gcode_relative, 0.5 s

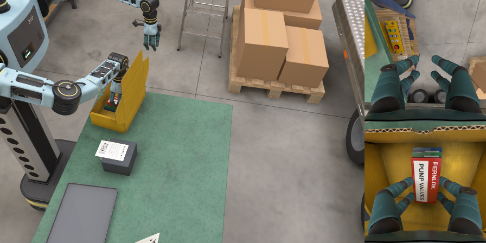R 414 61 56, -2 -10 -99, 12 99 -10, 44, tips 19 -29 130, 19 31 131, -19 30 131, -19 -29 131. L 491 385 142, 5 -5 -100, 7 100 -5, 23, tips 19 20 131, 19 -19 131, -19 -19 131, -19 20 131. Base. Camera 789 -852 1135, -6 62 -78, 99 16 6

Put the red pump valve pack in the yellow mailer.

T1 G91 G1 X0.0 Y0.0 Z0.0 A0.0 B0.0 C0.0 S60.9
T1 M100 (thumb) 0.0 -25.0 3.6
T1 M100 (index) 0.0 34.2 7.0
T1 M100 (middle) 0.0 33.2 6.9
T1 M100 (ring) 0.0 -33.2 6.6
